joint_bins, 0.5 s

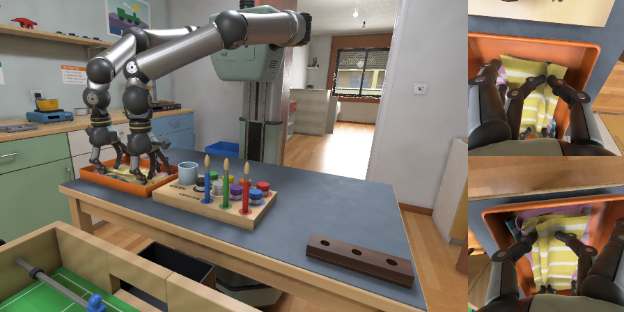R joints 85 10 -121 51 -64 17 -53, 634 -152 28, -6 -1 -100, -99 -16 6, 28, tips 0 -23 145, 23 102 129, 0 22 146, -23 102 129. L joints 84 -3 -121 48 -63 17 -24, 616 30 30, -3 0 -100, 99 17 -3, 0, tips 0 10 146, 23 -78 145, 0 -7 148, -23 -77 145. Torso joints 793. Base. Camera 1026 658 318, -77 -56 -29, -59 80 2

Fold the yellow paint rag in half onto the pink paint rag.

129 131 130 134 128 125 130 55 128 128 127 128 128 128 128 128 128 128 128 128 129 131 131 136 128 124 132 0 128 128 128 128 128 128 128 128 128 128 128 128 128 128 128 128
